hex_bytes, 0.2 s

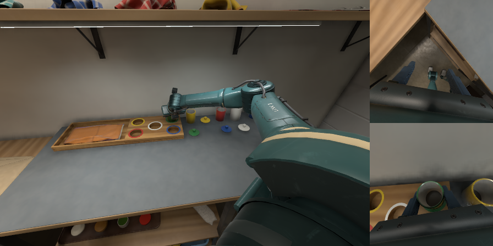R -74 427 670, -19 71 68, 96 -2 28, 53. L -437 345 41, -9 99 10, 74 0 67, 80. Base. Head -42 36. Camera 484, 0 59 81, 100 0 0

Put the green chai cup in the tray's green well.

7DC80282880080080090B80080080080080080046F800800800800800
